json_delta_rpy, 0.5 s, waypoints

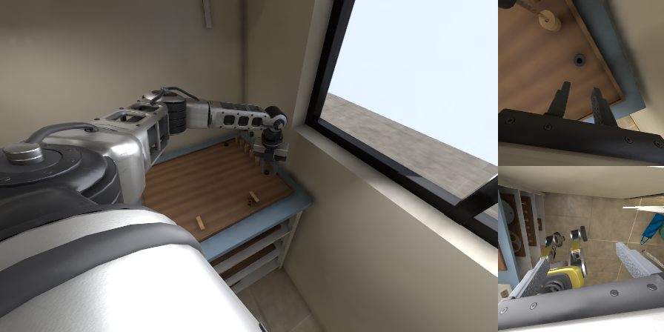R 250 -205 406, 0 0 -100, 0 -100 0, 110. L 497 325 70, 0 0 -100, 46 -89 0, 35. Base. Head 43 44. Camera 101 56 540, 53 49 -69, 68 -73 0

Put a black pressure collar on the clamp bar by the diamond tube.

{"right": {"position": {"x": -0.5, "y": 0.1, "z": 0.2}}, "left": {"position": {"x": 7.9, "y": 8.9, "z": 11.3}}, "base": {"forward": 0.1, "left": 0.0, "turn_left": 0.0}}
